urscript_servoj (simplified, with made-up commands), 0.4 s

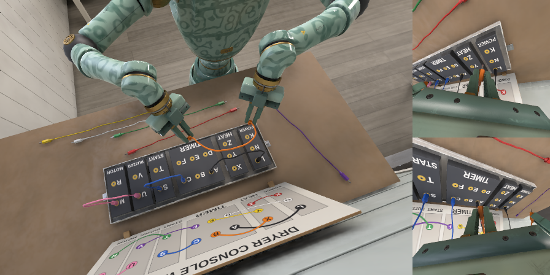R joints 75 65 -53 109 106 -86 31, 561 -292 993, 46 32 -83, -56 83 1, 12. L joints 105 5 -88 80 104 -87 64, 570 -87 989, 32 -26 -91, 62 79 -1, 13. Torso joints 262. Base. Camera 790 -296 1534, -35 10 -93, 32 95 -2
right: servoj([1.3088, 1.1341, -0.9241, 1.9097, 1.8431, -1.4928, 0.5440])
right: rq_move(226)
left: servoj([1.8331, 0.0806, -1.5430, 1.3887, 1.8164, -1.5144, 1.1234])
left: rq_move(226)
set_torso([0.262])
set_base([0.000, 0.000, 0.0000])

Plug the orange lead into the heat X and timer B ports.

right: servoj([1.1376, 1.0192, -0.8464, 1.6821, 1.5705, -1.1006, 0.3002])
right: rq_move(255)
left: servoj([1.6874, -0.1656, -1.5222, 0.9204, 1.4469, -1.1445, 0.8813])
left: rq_move(255)
set_base([0.000, 0.000, 0.0003])
